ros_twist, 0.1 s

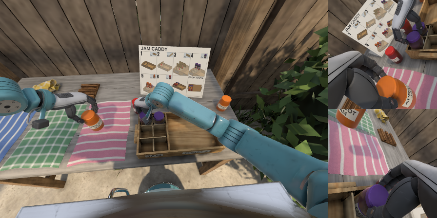R 464 63 913, -1 0 -100, 72 70 0, 43, tips 15 15 124, 21 73 125, 4 72 125. L 421 274 1003, 0 0 -100, -82 57 0, 43, tips 15 -15 124, 21 -74 125, 4 -73 125. Base. Camera 129 -6 1396, 60 -5 -80, -8 -100 0

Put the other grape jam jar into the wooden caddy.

right_twist: {linear: {x: 0.007, y: 0.006, z: -0.037}, angular: {x: 0.00, y: 0.00, z: 0.00}}
right_gripper: {position: 0.028}
right_thumb: {thumb_x: -0.007, thumb_y: 0.009, thumb_z: -0.010}
right_index: {index_x: 0.001, index_y: 0.004, index_z: 0.009}
right_middle: {middle_x: -0.005, middle_y: 0.010, middle_z: 0.008}
left_twist: {linear: {x: 0.000, y: 0.000, z: 0.000}, angular: {x: 0.00, y: 0.00, z: 0.00}}
left_gripper: {position: 0.028}
left_thumb: {thumb_x: 0.000, thumb_y: 0.000, thumb_z: 0.000}
left_index: {index_x: 0.000, index_y: 0.000, index_z: 0.000}
left_middle: {middle_x: 0.000, middle_y: 0.000, middle_z: 0.000}
cmd_vel: {linear: {x: 0.000, y: 0.000}, angular: {z: 0.00}}
